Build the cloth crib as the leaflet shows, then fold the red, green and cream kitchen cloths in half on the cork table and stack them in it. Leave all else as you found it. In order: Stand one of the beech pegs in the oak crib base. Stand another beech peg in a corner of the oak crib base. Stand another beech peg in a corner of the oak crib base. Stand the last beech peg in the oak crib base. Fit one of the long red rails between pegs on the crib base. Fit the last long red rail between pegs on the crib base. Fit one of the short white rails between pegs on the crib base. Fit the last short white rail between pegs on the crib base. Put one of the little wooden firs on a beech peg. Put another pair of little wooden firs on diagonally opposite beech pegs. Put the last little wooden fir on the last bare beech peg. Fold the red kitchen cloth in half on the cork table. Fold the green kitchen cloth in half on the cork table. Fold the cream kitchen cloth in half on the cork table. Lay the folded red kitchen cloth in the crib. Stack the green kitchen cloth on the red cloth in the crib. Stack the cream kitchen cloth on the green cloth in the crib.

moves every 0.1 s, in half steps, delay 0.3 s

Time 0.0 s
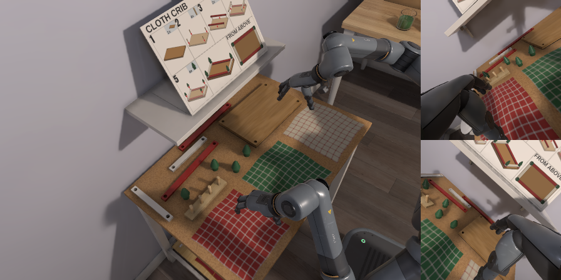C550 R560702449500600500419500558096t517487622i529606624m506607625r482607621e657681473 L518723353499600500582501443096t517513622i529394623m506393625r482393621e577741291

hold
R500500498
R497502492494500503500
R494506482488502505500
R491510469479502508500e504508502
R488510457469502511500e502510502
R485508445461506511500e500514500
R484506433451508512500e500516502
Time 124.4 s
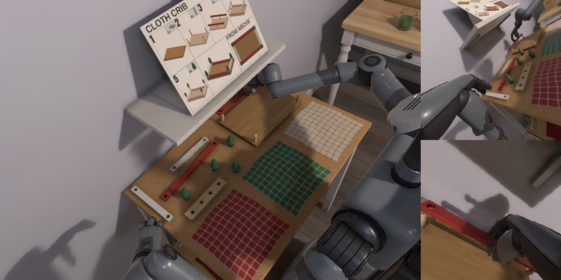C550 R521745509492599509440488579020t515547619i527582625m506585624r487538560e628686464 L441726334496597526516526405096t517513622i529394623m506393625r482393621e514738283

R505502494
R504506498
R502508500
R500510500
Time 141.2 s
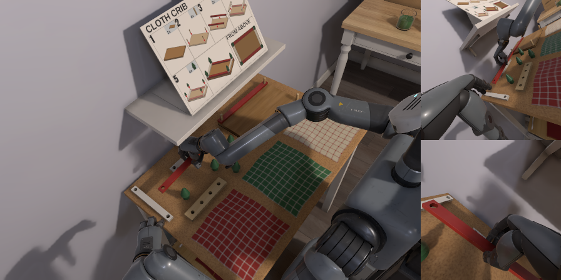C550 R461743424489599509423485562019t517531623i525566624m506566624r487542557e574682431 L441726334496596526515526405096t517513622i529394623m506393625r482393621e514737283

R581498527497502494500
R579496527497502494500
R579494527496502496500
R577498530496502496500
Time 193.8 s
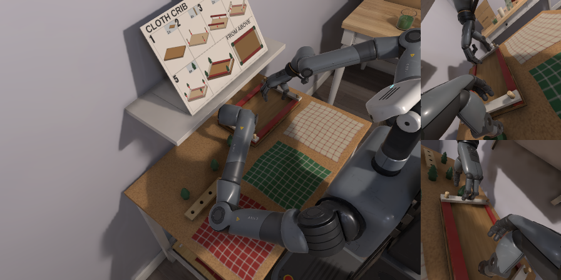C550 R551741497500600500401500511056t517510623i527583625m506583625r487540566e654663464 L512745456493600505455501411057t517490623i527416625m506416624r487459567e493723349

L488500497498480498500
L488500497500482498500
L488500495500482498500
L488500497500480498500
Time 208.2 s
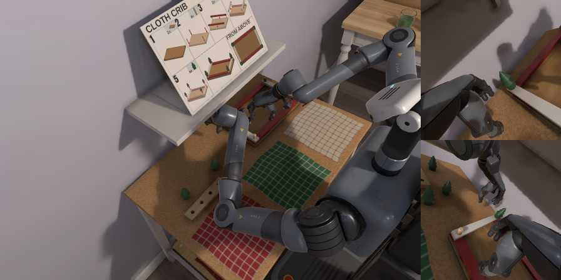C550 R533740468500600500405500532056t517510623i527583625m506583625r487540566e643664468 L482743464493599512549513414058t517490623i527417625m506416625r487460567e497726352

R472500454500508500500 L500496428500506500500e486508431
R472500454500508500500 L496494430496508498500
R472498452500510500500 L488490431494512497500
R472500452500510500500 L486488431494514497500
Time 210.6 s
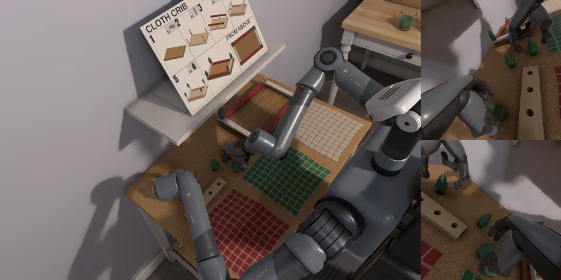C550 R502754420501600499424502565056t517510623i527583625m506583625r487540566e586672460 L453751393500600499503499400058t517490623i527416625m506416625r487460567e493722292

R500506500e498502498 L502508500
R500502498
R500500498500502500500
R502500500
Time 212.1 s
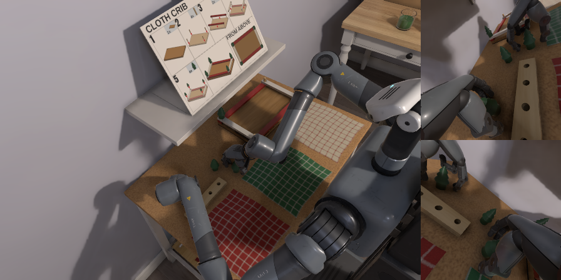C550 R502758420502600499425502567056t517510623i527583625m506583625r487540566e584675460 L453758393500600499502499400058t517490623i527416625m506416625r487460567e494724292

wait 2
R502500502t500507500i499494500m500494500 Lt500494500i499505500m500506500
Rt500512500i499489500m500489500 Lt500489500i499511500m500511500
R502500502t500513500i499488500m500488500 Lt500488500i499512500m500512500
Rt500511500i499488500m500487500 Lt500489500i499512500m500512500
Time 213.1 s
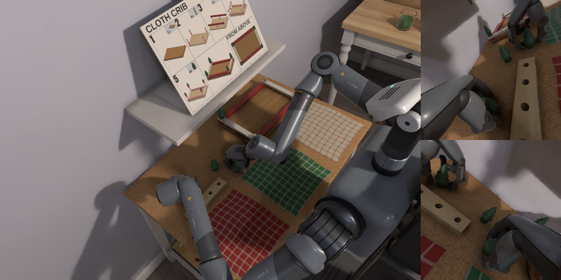C550 R503759420501600499425502566030t517523623i526570625m506570625r487540566e585675460 L453759393500600499502499400033t517478624i526429625m506428625r487460567e494724292

Rt501510497i499493498m500493497r500500497 Lt501493498i499507498m500506498r500500498
Ri500494498m500494497 Lt502485496i499509497m500507497r500500497
Rr500500497 Lt502483495i499509497m500507497
Rt501512497i499493498m500493498r500500497 Lt502482495i499511497m500508497r500500497
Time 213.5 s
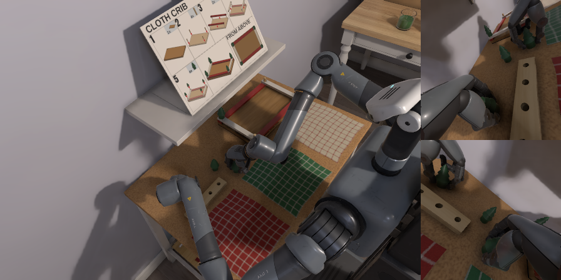C550 R503759420501600499425502566022t517527624i525565625m506564625r487540566e585675460 L453759393500600499502499400022t516474624i525435625m506435625r487460567e494724292

Rr500500497 Lr500500497
Rr500500497 Lt502483495r500500497
Lr500500497
Rr500501497
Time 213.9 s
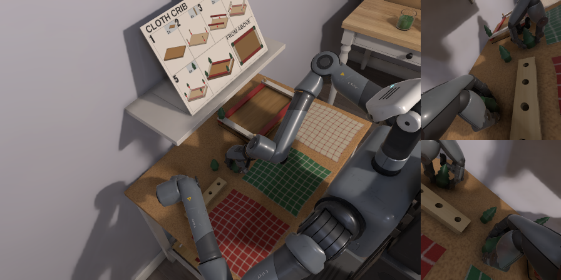C550 R503759420501600499425502566019t517528623i525564625m506563624r487540563e585676460 L453759393500600499502499400019t517472623i525436625m506437624r487460563e494724292

Lr500499497
hold
R500496500r500501499
R500484500500498502500 L502490500r500499499
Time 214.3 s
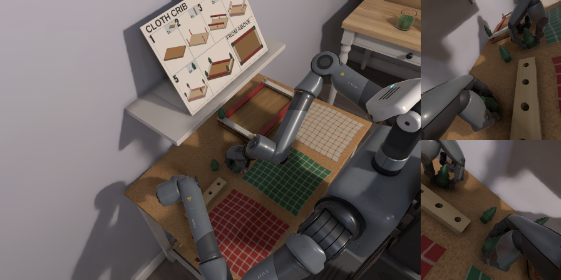C550 R503759420501600499425502566019t517528623i525564625m506563625r487541559e585676460 L453759393500600499502499400019t517472623i525436625m506437624r487460559e494724292

R502470500502496502500 L502478500502500502500
R502452500504494504500 L500462500504500502500
R504440504504494504500e521464506 L502452498504502500500
R508442517502492504500e533462511 L506446499504502500500
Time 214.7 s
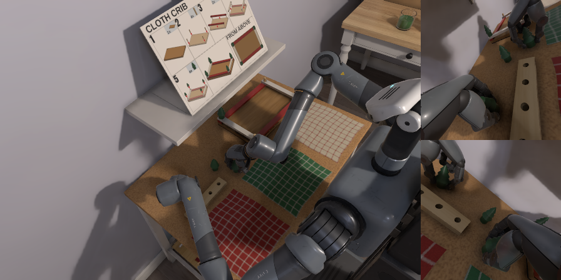C550 R503758420501600499425502566019t517528623i525564625m506563625r487542557e585675460 L453758393500600499502499400019t517472623i525436625m506437624r487459557e494724292

R515452535502488504500e550468520 L514448501504502500500
R523468554502484504500e567478528 L528456502504506500500
R530482572500482502500 L541464505504508500500
R533490577500480500500t501513497r500501499 L553474506504510500500
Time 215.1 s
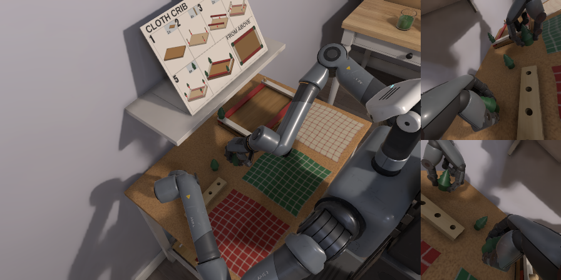C550 R504745422498600501421497561019t517528623i525564625m506563625r487542557e593667463 L454747393500600503501503400019t517472623i525436625m506437624r487458557e493721291

R533490579500480500500t501514496i499492498m500493497 L557480509502512500500
R533490579500482502500t501516496i499491498m500492497e584492515 L558486515502510498500
R535492577500482502500t501517495i499490497e581490509 L556490521502508498500
R537494577500482502500i499491497e577492503 L551496532
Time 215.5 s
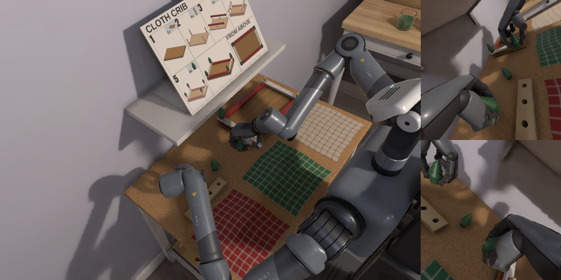C550 R511741437496600502413496550019t517528623i525564625m506563625r486543557e611665469 L463740394500600505495505400019t517472623i525436625m506437624r487458557e494721289

R541498577500484500500t502515496 L548498540500502500500
R545500574500486500500 L546498544
R546500572500486500500 L546500544
R546500572500488500500 L546500546
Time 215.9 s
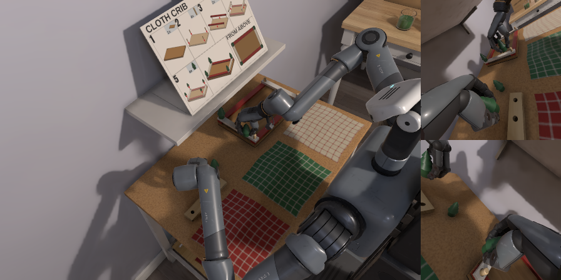C550 R518740454495600502407495538018t516528623i525564625m506563625r486543556e628663470 L475739399501600506490506401019t517472623i525436625m506437624r487458557e493722292

R546502572500488500500 L544500546
R546502572500486500500e543488486 L544500546
R544500572500486500500e537486487 L546500546
R544500572502486500500t501514496i499492498e529486487 L546500546
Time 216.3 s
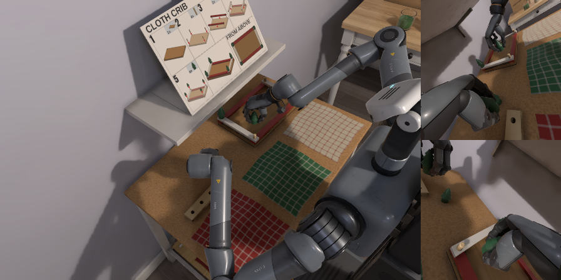C550 R527740467495600501405495529018t517528623i525564625m506563625r486543556e638663469 L483739408501600506490506401019t517472623i525436625m506437624r487458557e491723298

R546502572502486500500m500493497 L544500544
R547502574502486500500 L544500544
R546502572500486500500 L544500546
R544502570500486498500 L546502546
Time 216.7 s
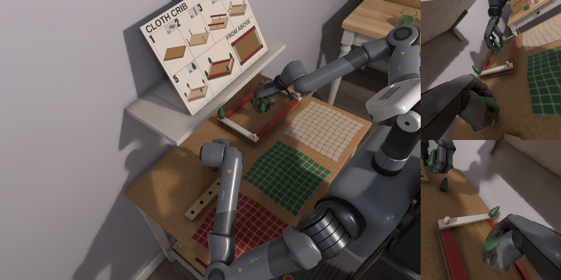C550 R537741483495600501402495519019t517528623i525564625m506563625r486543556e646661466 L493739418501600506490506401019t517472623i525436625m506437624r487458557e489725308

R542502573500486498500 L546502546
R532500573500486500500 L546500546
R519500577500488500500 L544500546
R503502580500490500500e456518520 L544502546
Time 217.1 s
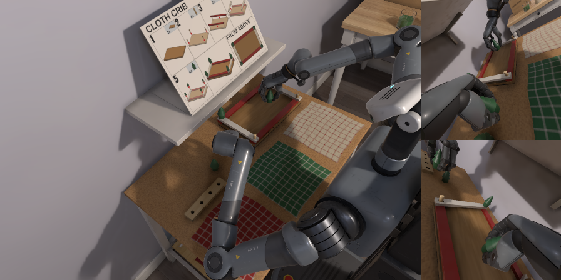C550 R548741500494600500400494508019t517528623i525564625m506563625r486543556e650663465 L504739429501600506490506401019t517472623i525436625m506437624r487458557e489727321

R491504583502492500500t501513497e444520521 L542504547
R485502584502492500500e436528522 L542506547
R485502582502494500500e431534520 L540506547
R488502571500496500500 L535504539
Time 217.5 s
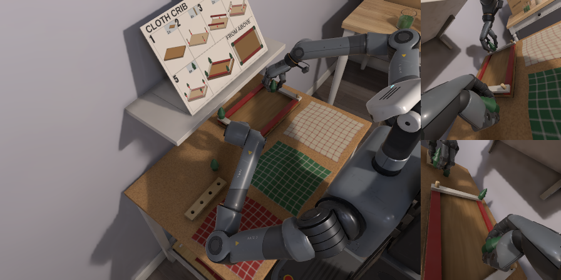C550 R552742515494600499400494501019t517528623i525564625m506563625r486543556e646666468 L513739438501600506490506401019t517472623i525436625m506437624r487458557e490728330

R493502557500496500500t501513497i500493498m500494498 L529504530
R495498539 L520502520
R496498524t501512497 L513502513
R497498516502500500500 L507500507
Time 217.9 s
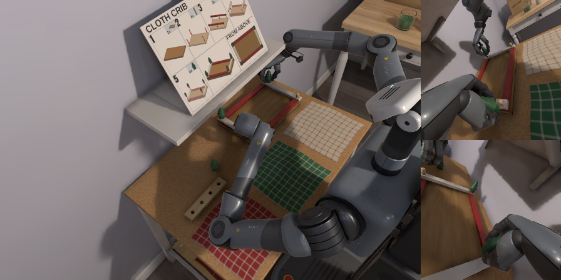C550 R548742533494600499400494495019t517528623i525563625m506563625r486543556e628674473 L522741448501600506490506401019t517472623i525436625m506437624r487458557e494728342

R499500508t501508498i500496498m500496498 L504500504
R500500504 L502500502
R500500502i500495499
Rt501510498i500494499m500494498 L500498500
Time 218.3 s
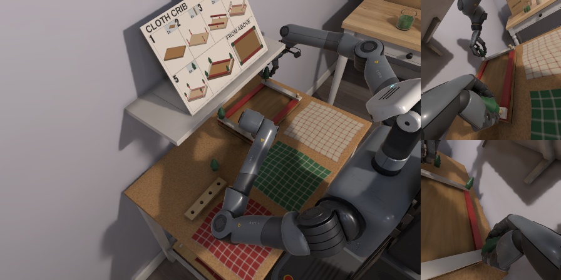C550 R548742538494600499400494494019t517528623i525564625m506563625r486543556e623677473 L524741451501600506490506401019t517472623i525436625m506437624r487458557e494728344

Rt501511497i500493498
hold
hold
L500500500
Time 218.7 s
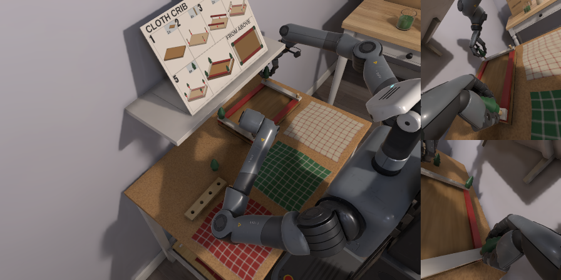C550 R548742539494600500400494494019t517528623i525564625m506563625r486543556e623677473 L524741451501600506490506401019t517472623i525436625m506437624r487458557e495728345

R498500500 L500502500
R496502500 L500502500498500502500
R494504499502498500500 L500504500
R496504500 L500504502496500500500
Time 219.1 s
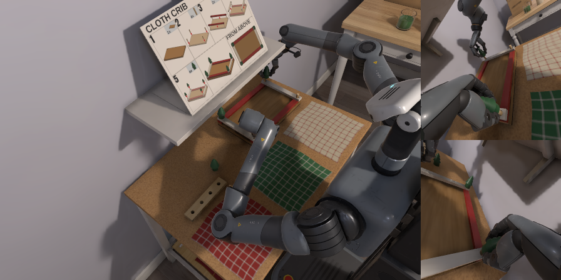C550 R548742539494600500400494494019t517528623i525564624m506563625r486543556e623677473 L524741451501600506490506401019t517472623i525436625m506437624r487458557e495728345

R498504500 L502506502496500500500
R500506500 L502506500t501484495m500507498r500499499
R500508500 L500508500498500502500
R500508500 L500508500
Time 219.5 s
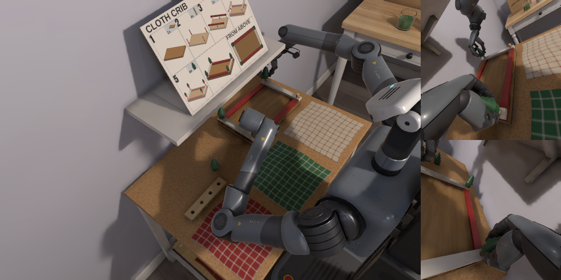C550 R547743539494600500400494493019t517528623i525564624m506563625r486543556e622678473 L524742452500600504490504401019t517472623i525436625m506437624r487458557e495728346

R500506500502502500500 L500508500498500500500
R502506500 L500506500
R502504500 L500504500498500500500
hold
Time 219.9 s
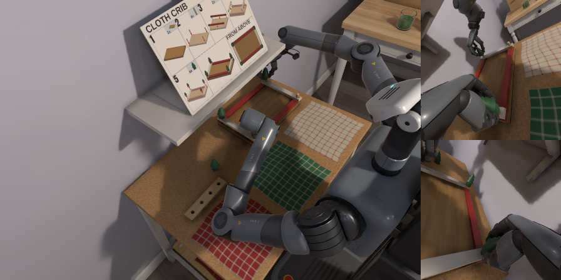C550 R547745539494600501400494493019t517528623i525564624m506563625r486543556e622678473 L525744452499600503490503401019t516472623i525437625m506436625r486457556e495728346

L500502500
R500500498
R500500498
hold
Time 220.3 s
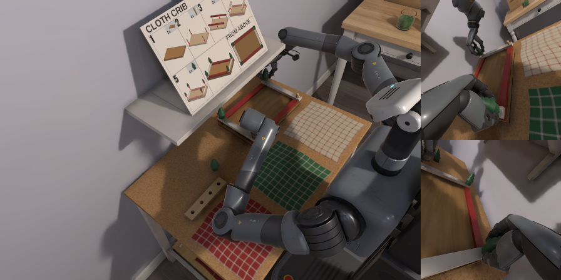C550 R547746539494600501400494494019t517528623i525564624m506563625r486543556e623678473 L525745452499600502490501401019t516472623i525437625m506436625r486457556e495728346

hold
Lt503484495i499509497
R500500500
R500502500 L500502498
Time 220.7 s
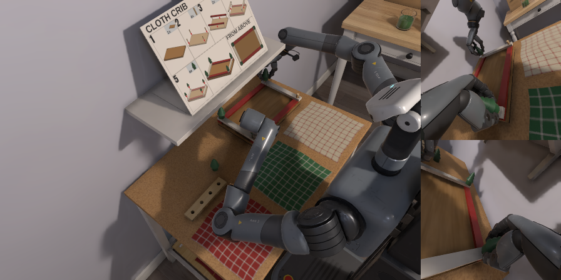C550 R547746539494600501400494494019t517528623i525564624m506563625r486543556e623678473 L525745452499600502490502401019t516472623i525437625m506436625r486457556e495728346

R500506500 L500506498
R500508500 L500508500
R500508500 L498510500
R500510498 L500512500
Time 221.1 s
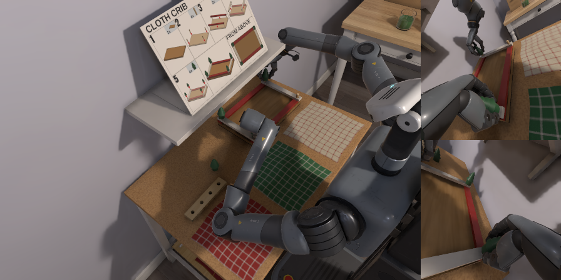C550 R547746539494600501400494494019t517528623i525564624m506563625r486543556e623679473 L525745451499600502490502401019t516472623i525436625m506437625r486457556e495728346

R500510498 L500510500
R500508500 L502508500
R500506500
L500504498
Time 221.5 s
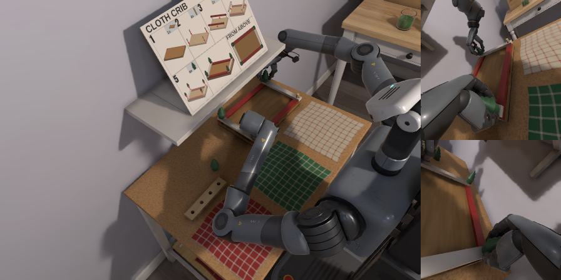C550 R547748539494600501400494494019t517528623i525564624m506563625r486543556e622680473 L524747452499600502490501401019t516472623i525436625m506437625r486457556e495729345

Rt501513496i500493498m500493497
Rt501515496i500492498m500492497
Rt501517496i499491498m500491497
hold
Rt501517495
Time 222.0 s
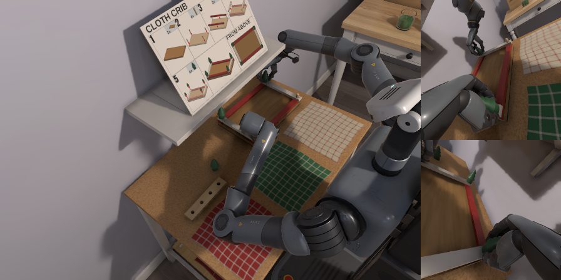C550 R547749539494600501400494494018t517528623i525564625m506563625r486543556e622680473 L524748451499600502490502401019t516472623i525436625m506437625r486457556e496729345

Rt501515495
R500506500t501514496i500492498m500492497
Rt501507499i500496499m500496499 Lt501491498i500505499m500504499
R500504500t500500501i500501500m500500501 L500502500t499500500i500501500m500501500
R500502500t500499500m500501500 Lt500501500i500499500m500499500
Rt500499500i500502500m500502500 L500500500t500501500i500498500m500498500
Rt500499499i500502500m500502499 Lt500501500i500497500m500497500
R500500500t500498500i500503500m500503500 Lt500502500i500497500m500497500
Rt500492500i501508500m500510500r500499504 Lt501509500i501491500m500489500r500502504
Rt500487500i501513500m500514500r500497506 Lt501514501i501486500m500484500r500503506
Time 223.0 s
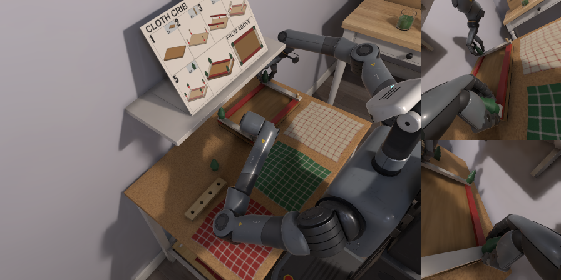C550 R547749539494600501400494494022t516526624i525565625m506564625r486543556e622680473 L524748451499600502490502401023t516474623i525435625m506435625r486457556e496729345

Rt500485500i501515500m500516499r500497507 Lt500514501i501485500m500483500r500502508
Rt500491500r500499505 Lt500508500m500487499
Rr500500504 Lm500495500r500500504
Rm500501500 Lm500501500
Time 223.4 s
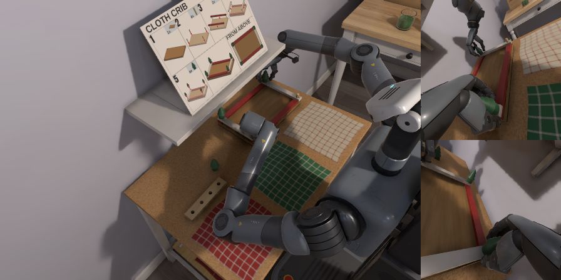C550 R547749539494600501400494494038t516519624i526574625m506574625r487541560e622680473 L524748451499600502490502401040t517482623i526425625m506425625r487459559e496729345

Rr500500502 Lr500500502
hold
hold
R500484500 L500488500
R500464500 L500474500
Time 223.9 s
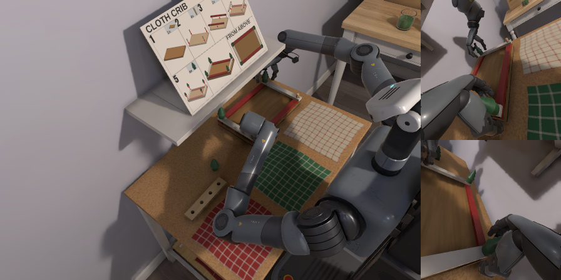C550 R547749539494600501400494494058t516510623i527584625m506584624r487540566e622680473 L524748451499600502490501401058t517490623i527416625m506416624r487460566e496729345

R500442498 L500456500
R502430496 L500446498
R507432483 L500436498
R511444463500502498500 L497436494
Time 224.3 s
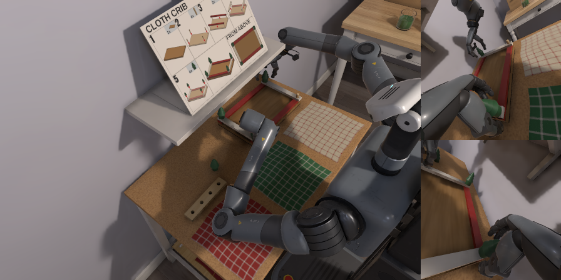C550 R547744539494600501400494494058t516510623i527584625m506584624r487540567e623679473 L524744451499600502490501401058t517490623i527416625m506416624r487460567e495728346

R519464438500506498500 L492444479
R525484418498510496500 L485456461502500500500
R528496405498510496500 L479470448
R526498401498510496500 L477476438
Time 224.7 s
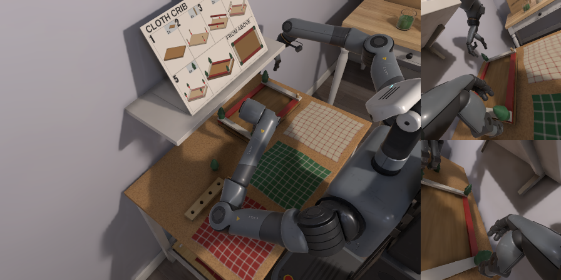C550 R548731534495600502400495495058t516510623i527584625m506584624r487540567e630671472 L524731451499600502490502401058t517490623i527416625m506416624r487460567e493723349

R526498403498510496500 L474480436502500500500
R526496405498508496500 L474480436
R526496405498508496500 L474480436502500498500
R518498408498510498500 L474480436
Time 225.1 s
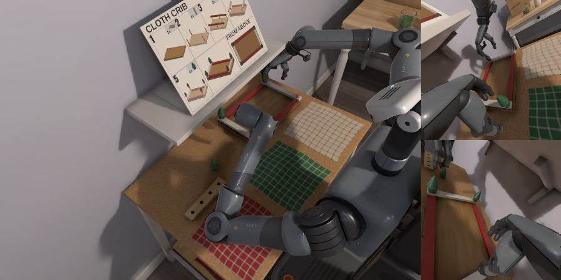C550 R554730514498600501400498503058t516510623i527584625m506584624r487540567e649664467 L520725439499600503490503401058t517490623i527416625m506416624r487460567e490723342

R494500412498510498500 L472482436
R469500418498508498500 L470484436500500500500
R449502424498506498500e479490510 L463490441
R442504427498506498500 L457494443
